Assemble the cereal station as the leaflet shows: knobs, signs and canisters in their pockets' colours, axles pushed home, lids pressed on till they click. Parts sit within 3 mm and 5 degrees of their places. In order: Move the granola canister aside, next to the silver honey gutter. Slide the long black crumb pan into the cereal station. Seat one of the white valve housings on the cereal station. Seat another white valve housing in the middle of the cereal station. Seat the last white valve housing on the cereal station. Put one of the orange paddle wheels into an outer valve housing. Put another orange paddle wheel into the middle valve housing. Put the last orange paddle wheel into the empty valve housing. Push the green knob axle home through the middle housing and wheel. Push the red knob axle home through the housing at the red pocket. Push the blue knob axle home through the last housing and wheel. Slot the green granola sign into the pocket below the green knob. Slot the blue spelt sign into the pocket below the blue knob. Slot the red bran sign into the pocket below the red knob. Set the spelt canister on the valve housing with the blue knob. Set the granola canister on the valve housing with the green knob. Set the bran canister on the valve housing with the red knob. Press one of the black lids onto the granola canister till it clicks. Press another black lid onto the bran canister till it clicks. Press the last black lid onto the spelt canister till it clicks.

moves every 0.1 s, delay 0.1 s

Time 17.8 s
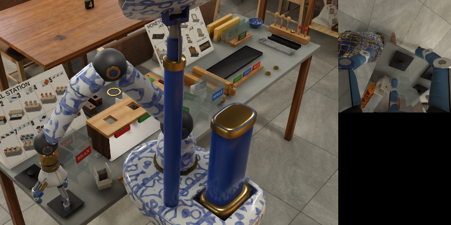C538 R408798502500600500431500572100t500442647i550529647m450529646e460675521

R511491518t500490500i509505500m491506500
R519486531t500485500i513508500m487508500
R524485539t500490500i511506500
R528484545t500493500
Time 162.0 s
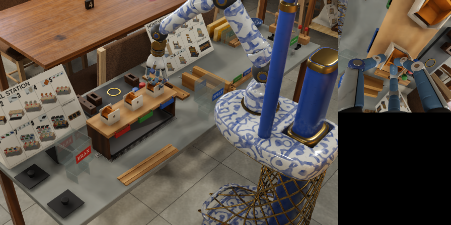C538 R489785660493600501425494566015t500469647i508502645m493501645e554672638

Rt500499500i501500500m499501500
Rt500498500i501501500m499501500
Rt500497500i502501499m498501499
Rt500496500i502502500m498502500
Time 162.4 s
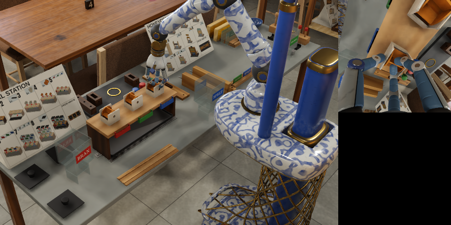C538 R488785660493600501425494566019t500467647i510502646m492502645e554672638

R501500500t500492500i510507500m489508501
Rt500494500i515511501m484512502
Rt500497500i515511501m484511502
Rt500502500
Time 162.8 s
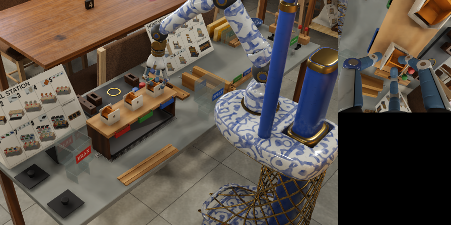C538 R489785660493600501425494566043t500460647i522511646m478511646e554672638

Rt500504500m495504500
Rt500505500i502502500
R500498500t500503500i500501500
R500490500t500506500
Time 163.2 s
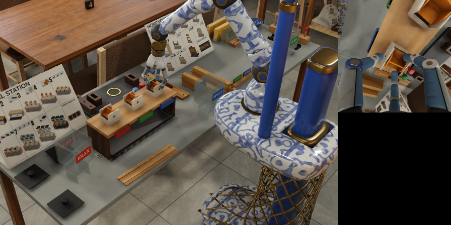C538 R489785660493600501425494566048t500465647i527515647m474515647e554672638

R500481501500499500500t500503499i496498499m503498499
R500478507500494500500t500506498i492495497m508496497
R499479516500489500500t500501500i499499500m501500500
R497483528500480500500t500501501i503502501m497502501
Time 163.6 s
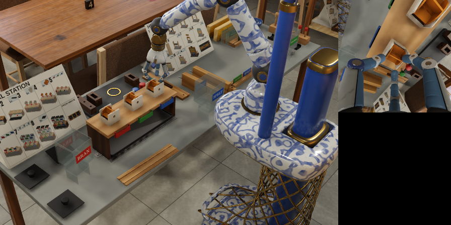C538 R488777663493600500420494560037t500470646i522512645m478513645e558670639

R495488538500472499500
R495498543500466499500m497501501
R494506543500463499500
R495512540500462500500
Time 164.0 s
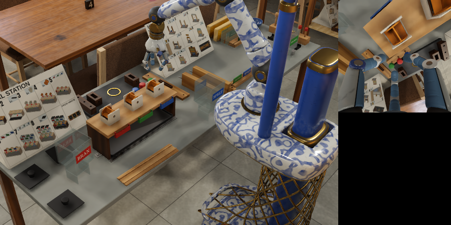C538 R486775679494600496402495517045t500470647i526515647m474515647e555676650

R495517537500462500500
R495521535502462500500
R495524534503462499500
R495526533505463499500
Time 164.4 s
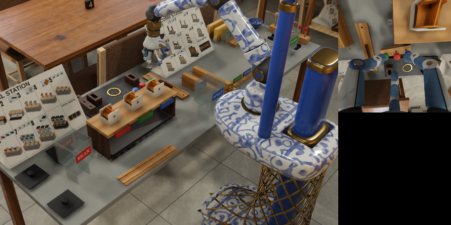C538 R484784694497600495408496462045t500470647i526515647m473515647e551687663

R495529532506464499500
R495530527504470499500
R496528520502478499500
R498524511501487499500
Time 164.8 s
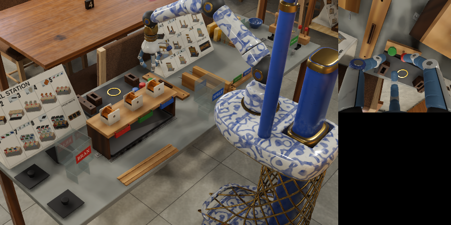C538 R482796706500600499433499426045t500470647i526516647m473515647e547700671

R499519504
R499511500
hold
hold
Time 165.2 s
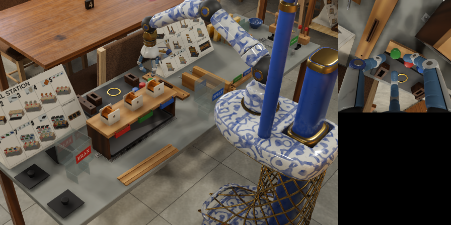C538 R481801707501600500436500423045t500470647i526516647m473515647e546703672

hold
R500509500500498500500
R500518499500495500500
R499524499500495500500
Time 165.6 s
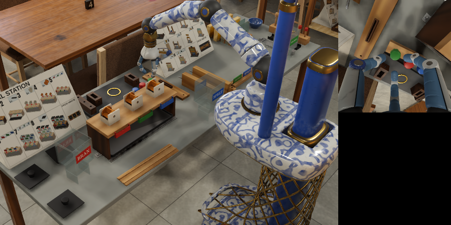C538 R481805707501600500439500421045t500470647i526516647m473515647e545705673

R500524499500497500500
R500521500
R500516500
R500509500
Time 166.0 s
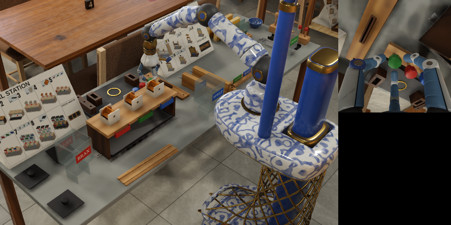C538 R481814707501600500441500419045t500470647i526516647m473515647e543710674

hold
hold
hold
Rt500507500i495497500m505497500
Rt500512500i490494500m510495500
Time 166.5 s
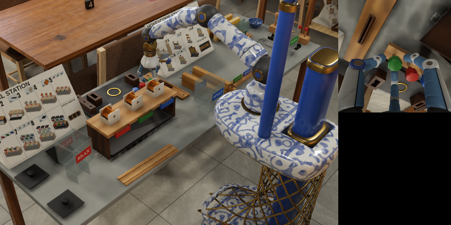C538 R481815707501600500441500419043t500471647i526515647m474515647e543710674

Rt500504498i495497498m505497498
Rt500511495i485491493m515492493
Rt500505498i495497498m505497498
Rt500513496i487493495m513493495
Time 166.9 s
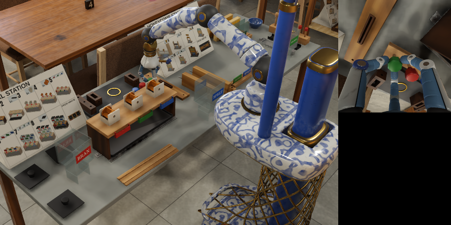C538 R481815707501600500441500419029t500478645i520511645m480511645e543710674

Rt500520492i477487488m522488488
Rt500524488i472483482m528484482
hold
Rt500521489i474484483m527484483
